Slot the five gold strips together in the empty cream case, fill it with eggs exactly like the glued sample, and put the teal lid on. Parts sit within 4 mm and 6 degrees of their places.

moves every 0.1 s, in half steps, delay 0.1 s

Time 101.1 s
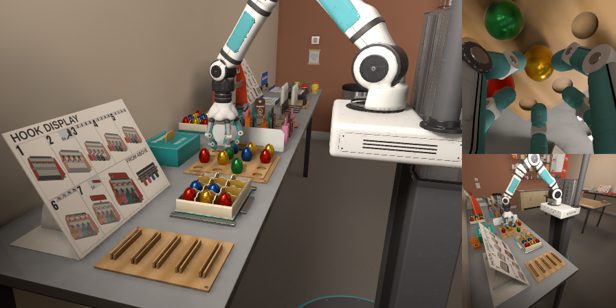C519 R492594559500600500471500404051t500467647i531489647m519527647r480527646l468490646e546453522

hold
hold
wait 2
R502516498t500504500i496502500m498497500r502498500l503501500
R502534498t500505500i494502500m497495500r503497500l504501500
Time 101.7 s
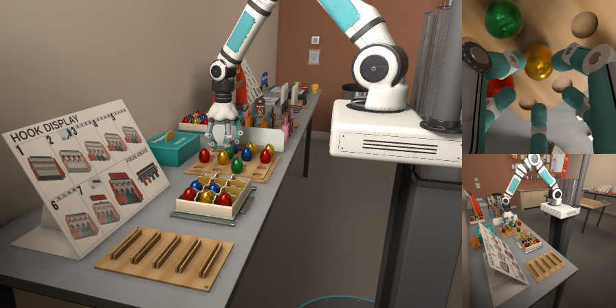C519 R492594559500600500471500404051t500467647i531490647m519527647r481527646l468490646e546453522

R502540500t500505500r503496500l504501500
R502534500t500505500i494502500m497495500r502496500l505501500
R502518500t500505500i494502500m497496500r502496500l505501500
R502504500t500505500i494502500m497496500r503496500
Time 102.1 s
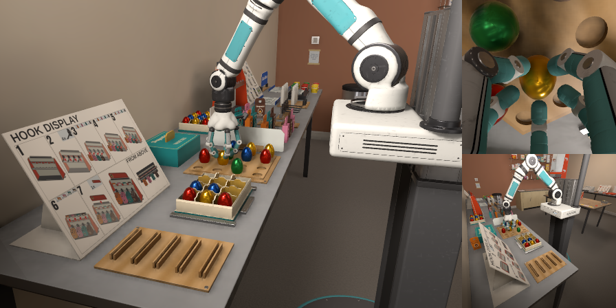C519 R492602558500600500471500404040t500472647i526492647m517522647r483523646l472491646e542457525

Rt500505500i494502499m496495500r503496500l505502500
Rt500505500i494502499m496495500r503496500l505502500
R502496500t500500499i499500500m499499500r500501500l505502500
R502482500t500504498i495502497m497496497r503496498l504501498
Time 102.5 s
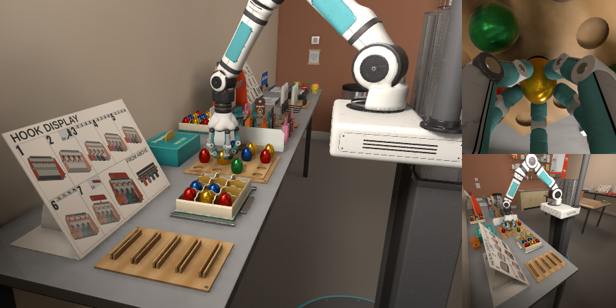C519 R492602559500600500471500404031t500477648i521493648m514519648r485520647l477492647e542457525

R502466498t500507496i490503494m494492494r506492495l508502495
R502444494t500510495i486505492m491488492r508488493l512504493
R503432482t500509496i488504494
R505432452m492490494r508490494
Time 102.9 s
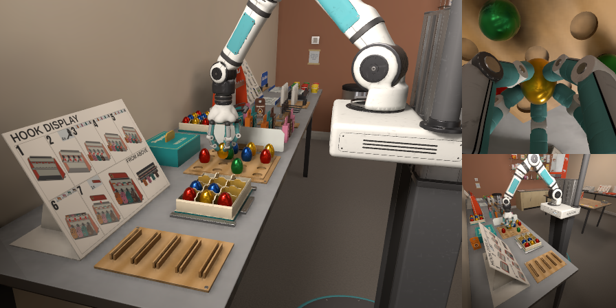C519 R492594558500600500471500404029t500478646i519494646m513517646r486519646l477493646e545453522

R506444420
R509466398
R511486386
R512496382
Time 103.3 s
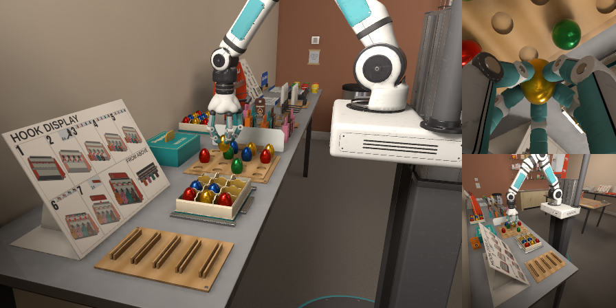C519 R494584539500600501471501404029t500479646i519494646m513517646r486519646l477493646e553444511

R510498382
R512498380
R512500382
R511500384
